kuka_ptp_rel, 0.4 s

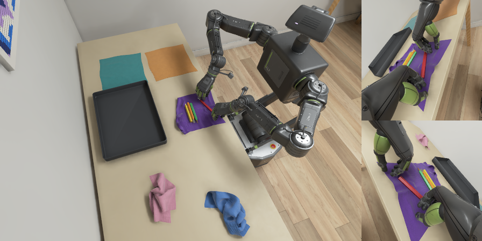R joints 98 42 -104 120 59 -56 60, 456 -75 795, 0 2 -100, 87 50 1, 11, tips 14 33 125, 21 59 125, 4 59 125, -13 60 121, -27 62 109. L joints 94 45 -99 123 64 -56 47, 429 75 795, -2 1 -100, -77 63 2, 10, tips 15 -34 125, 21 -59 125, 4 -59 125, -13 -60 122, -28 -62 109. Torso joints 257. Base. Camera 861 637 1835, -17 -49 -85, -95 32 0

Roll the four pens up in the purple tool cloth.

R: PTP_REL {A1 0.38, A2 0.27, A3 0.21, A4 0.47, A5 0.43, A6 -0.33, A7 -0.05}
R: GRIP(12.4)
R: SET_thumb({thumb_x 0.6, thumb_y 1.9, thumb_z -0.6})
L: PTP_REL {A1 0.46, A2 -0.03, A3 0.31, A4 0.14, A5 0.65, A6 -0.38, A7 -0.06}
L: GRIP(9.9)
L: SET_middle({middle_x 0.0, middle_y -1.0, middle_z -0.1})
